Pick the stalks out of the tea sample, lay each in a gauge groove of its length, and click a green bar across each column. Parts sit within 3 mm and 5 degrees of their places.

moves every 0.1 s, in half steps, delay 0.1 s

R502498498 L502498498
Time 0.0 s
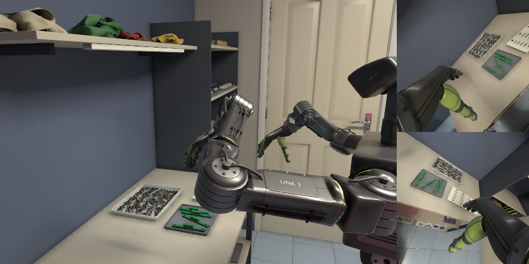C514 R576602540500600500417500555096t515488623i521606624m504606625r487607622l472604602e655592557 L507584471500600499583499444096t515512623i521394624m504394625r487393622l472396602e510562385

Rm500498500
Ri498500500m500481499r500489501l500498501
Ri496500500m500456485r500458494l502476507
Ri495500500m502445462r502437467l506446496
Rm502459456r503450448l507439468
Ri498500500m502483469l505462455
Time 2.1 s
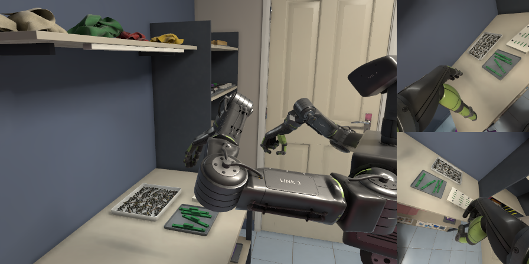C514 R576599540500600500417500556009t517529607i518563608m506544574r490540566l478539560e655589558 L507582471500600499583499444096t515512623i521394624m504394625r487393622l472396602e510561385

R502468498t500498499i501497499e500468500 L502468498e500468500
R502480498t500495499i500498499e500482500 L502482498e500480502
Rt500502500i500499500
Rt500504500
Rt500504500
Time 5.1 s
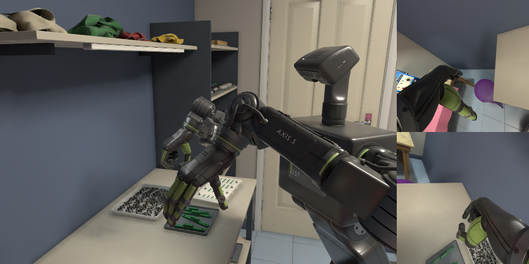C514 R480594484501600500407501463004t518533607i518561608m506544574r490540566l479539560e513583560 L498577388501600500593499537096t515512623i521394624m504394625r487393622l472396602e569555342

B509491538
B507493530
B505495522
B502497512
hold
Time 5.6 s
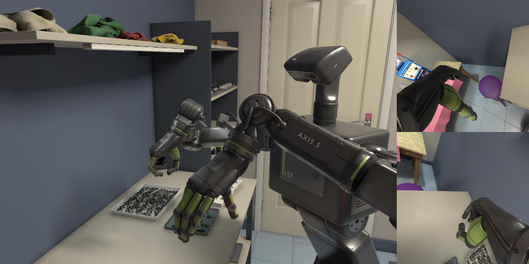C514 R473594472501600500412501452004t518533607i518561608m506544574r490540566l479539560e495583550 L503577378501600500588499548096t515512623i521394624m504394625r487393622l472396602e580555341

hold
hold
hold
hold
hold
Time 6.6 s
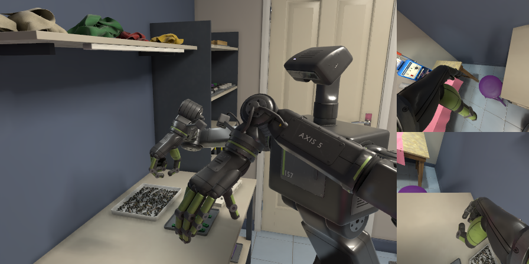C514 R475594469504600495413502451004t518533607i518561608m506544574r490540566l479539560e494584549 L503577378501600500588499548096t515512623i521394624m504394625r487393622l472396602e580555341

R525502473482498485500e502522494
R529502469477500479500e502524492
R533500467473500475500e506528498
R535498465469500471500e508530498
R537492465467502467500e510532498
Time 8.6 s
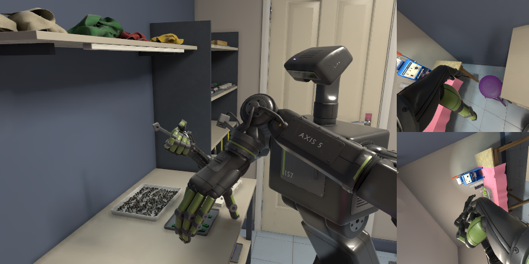C514 R486550466527422443464546419004t518533607i518561608m506544574r490540566l479539560e524622555 L503577379501600500588499548096t515512623i521394624m504394625r487393622l472396602e580555341

R457476535446502440500e528518495
R445498534452506435500e526516495
R433520536460508429500e526516499
R423542542466510421500e528514501
R419560552470512417500e530510505
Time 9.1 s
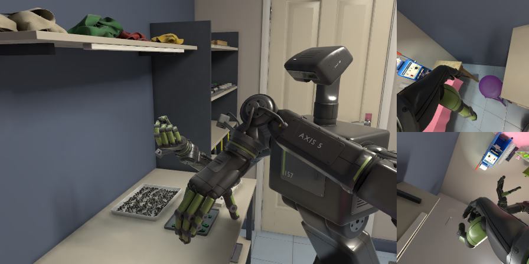C514 R467549479468406485480522405004t518533607i518561608m506544574r490540566l479539560e533627555 L503577378501600500588499548096t515512623i521394624m504394625r487393622l472396602e580555341

R424578560473512413500e532506509
R436592564475510411500e534504513
R452604567475510411500e534502513
R466614577471512409500e536500515
R479618593461516407500
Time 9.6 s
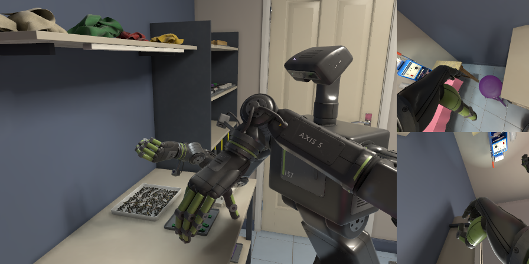C514 R447576497409460509484513402004t518533607i518561608m506544574r490540566l479539560e542628558 L503577378501600500588499548096t515512623i521394624m504394625r487393622l472396602e580555341

R491616612451526409500e538496515
R502602624446538418500e536496513
R514584624444544430500e532494511
R523568617444548442500e530494513
R533558611444550448500e528492513
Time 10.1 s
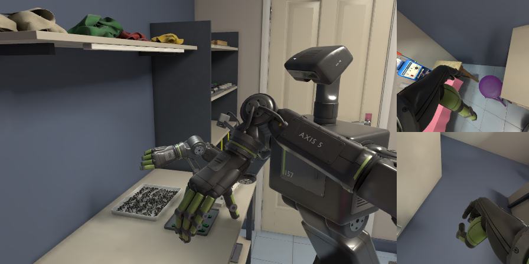C514 R448609532420548536452485414004t518533607i518561608m506544574r490540566l479539560e554626564 L503577378501600500588499548096t515512623i521394624m504394625r487393622l472396602e580555341

R543548601449552453500e526492511
R549540591451550459500e526490511
R552534583455550463500e524490511
R554524572459550467500e522488511
R554518564461548471500e520488511
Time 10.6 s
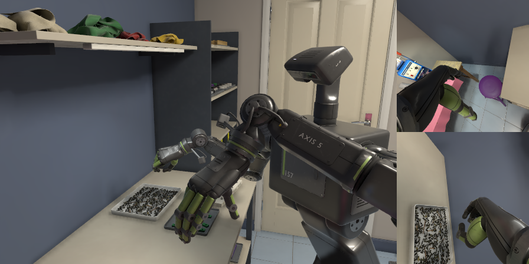C514 R463622556464588532413480455004t518533607i518561608m506544574r490540566l479539560e562624567 L503577379501600500588499548096t515512623i521394624m504394625r487393622l472396602e580555341

R552512557465544475500e520488509
R549508551469542479500e518488509
R545504541471538483500e518488509
R543502535476534485500e516490508
R539498529480530487500e512490506
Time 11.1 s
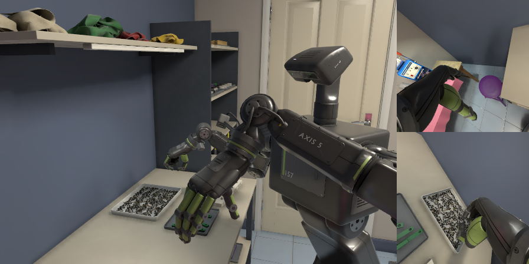C514 R475625567488598514401489493004t518533607i518561608m506544574r490540566l479539560e567621569 L503577379501600500588499548096t515512623i521394624m504394625r487393622l472396602e580555341

R533498523484526488500e510492506
R527498519486522490500e508492506
R522496515490518492500
R516496510492512494500
R512498504496508496500
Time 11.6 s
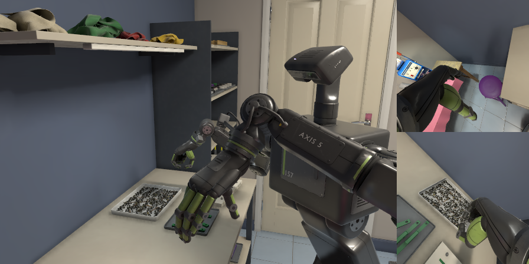C514 R483625573500600501401500516004t518533607i518561608m506544574r490540566l479539560e570619570 L503577379501600500588499548096t515512623i521394624m504394625r487393622l472396602e580555341

R506496502
hold
hold
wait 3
R504496498
hold
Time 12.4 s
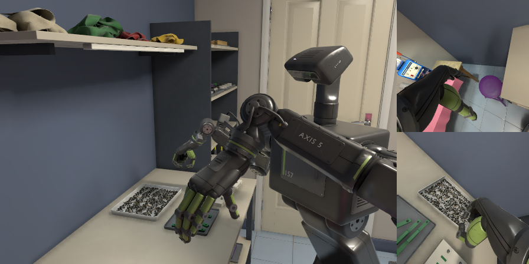C514 R484625573500600500402500517004t518533607i518561608m506544574r490540566l479539560e570619570 L503577379501600500588499548096t515512623i521394624m504394625r487393622l472396602e580555341

R504496498
hold
hold
R478506491500496500500
R451514483498490502500
R427520478498484502500
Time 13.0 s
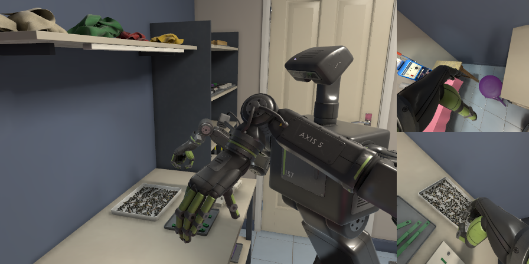C514 R481626572500600500401500515004t518533607i518561608m506544574r490540566l479539560e569619570 L503577379501600500588499548096t515512623i521394624m504394625r487393622l472396602e580555341

R411526475500482500500
R405528473502480500500
R405528471502480502500e430474512
R405528471500480504500
R407528471500480502500
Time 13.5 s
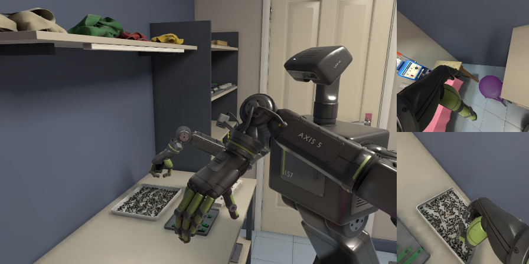C514 R454635564501600499400501496004t518533607i518561608m506544574r490540566l479539560e548613574 L503577379501600500588499548096t515512623i521394624m504394625r487393622l472396602e580555341

R407530471500480502500
R409534473500482502500
R417540474500482504500
R423546476500484504500
R433554480500486504500
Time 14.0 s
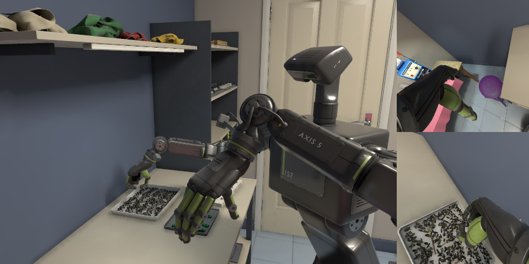C514 R432645558501600500402501480004t518533607i518561608m506544574r490540566l479539560e531606572 L503577378501600500588499548096t515512623i521394624m504394625r487393622l472396602e580555341

R441556482500488504500
R459550483500490502500
R476536489
R490518492500498502500
hold
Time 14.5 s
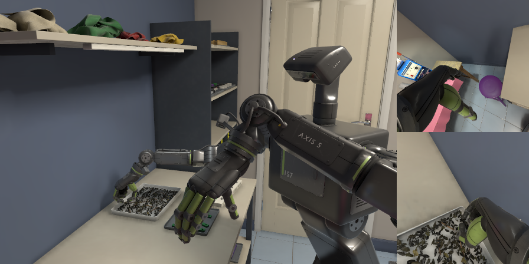C514 R420658555501600500404501472004t518533607i518561608m506544574r490540566l479539560e517608562 L503577378501600500588499548096t515512623i521394624m504394625r487393622l472396602e580555341

hold
hold
R510510500
R518522497500502502500
R524530495
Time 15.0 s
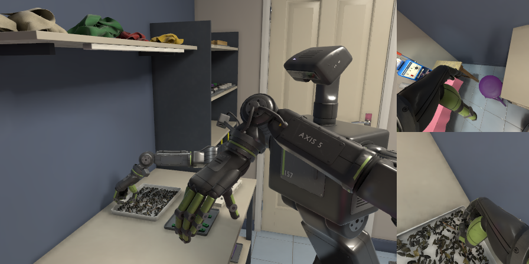C514 R421661554500600500404500472004t518533607i518561608m506544574r490540566l479539560e519610562 L503577378501600500588499548096t515512623i521394624m504394625r487393622l472396602e580555341

R526530493500502500500
R520522489
R512514486
R506506488
hold
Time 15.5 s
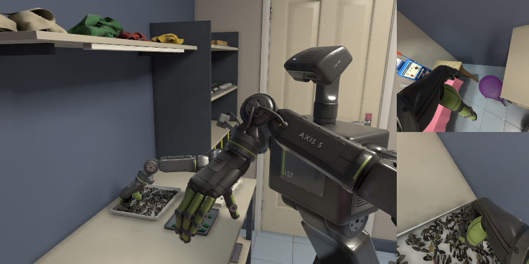C514 R425667552500600500404500473004t518533607i518561608m506544574r490540566l479539560e522613563 L503577379501600500588499548096t515512623i521394624m504394625r487393622l472396602e580555341

hold
hold
hold
hold
R504496502
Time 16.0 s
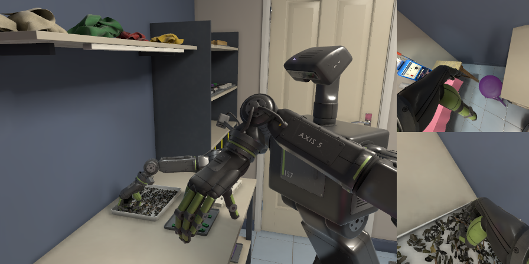C514 R425667552500600500404500473004t518533607i518561608m506544574r490540566l479539560e523613562 L503577379501600500588499548096t515512623i521394624m504394625r487393622l472396602e580555341

hold
hold
hold
R502498500
R502500500
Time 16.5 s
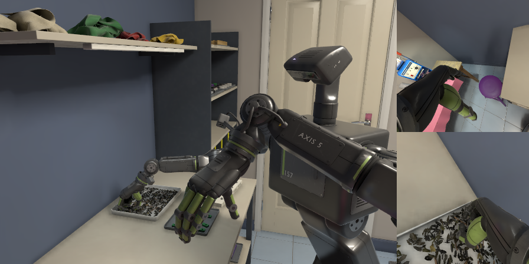C514 R425667552500600500404500473004t518533607i518561608m506544574r490540566l479539560e523613563 L503577379501600500588499548096t515512623i521394624m504394625r487393622l472396602e580555341

R502502498
R502504498
R504504500
R504504500
R504504498
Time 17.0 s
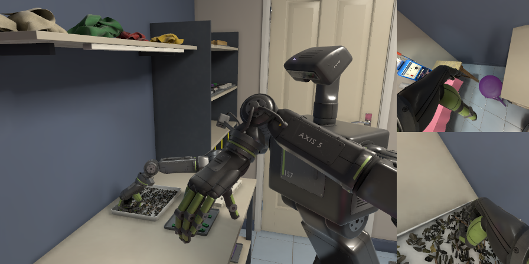C514 R425668552500600500404500473004t518533607i518560607m506544574r490540566l479539560e523613562 L503577378501600500588499548096t515512623i521394624m504394625r487393622l472396602e580555341

R502504498
R502496500t499500500
R502496500i499500501
hold
hold
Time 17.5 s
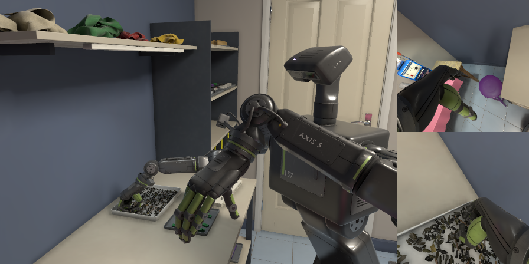C514 R425668552500600500404500473004t517533606i518560608m506544574r490540566l479539560e522614562 L503577379501600500588499548096t515512623i521394624m504394625r487393622l472396602e580555341

Ri500501501
hold
hold
R502500498
Rt500505500i500495500
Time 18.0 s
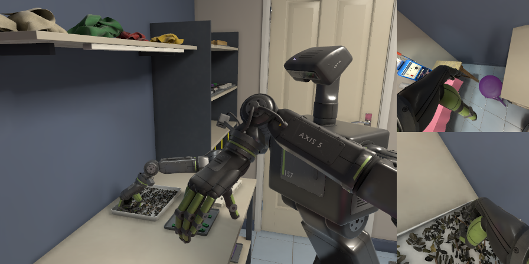C514 R425668552500600500404500473004t517533606i518560608m506544574r490540566l479539560e522614562 L503577379501600500588499548096t515512623i521394624m504394625r487393622l472396602e580555341

hold
Ri501495500
Ri501495500
Ri501495500
Rt500501500i500495500
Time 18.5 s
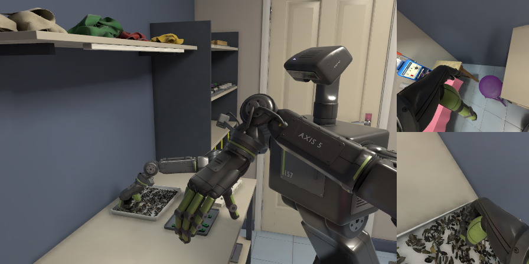C514 R424668552500600499404499473000t517538606i519554608m506543574r490540566l479539560e522614562 L503577378501600500588499548096t515512623i521394624m504394625r487393622l472396602e580555341

Rt500503500i500495499
Rt501501499i500498499
Rt501504498i501496498m500500498r500500498l500500498
Ri501495497m500500497r500500497l500500497
R504498500m500500497
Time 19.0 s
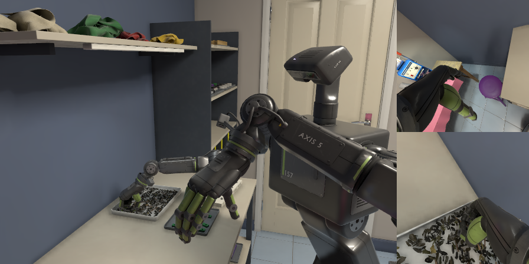C514 R424668552500600499404499473000t517538607i519552608m506544573r490540565l479539558e522614562 L503577378501600500588499548096t515512623i521394624m504394625r487393622l472396602e580555341

R504492500m500500497r500500497l501500497
R504478500m500500497r500500497
R504458500
R502456500m500500497r500500497l500501498
R502474498
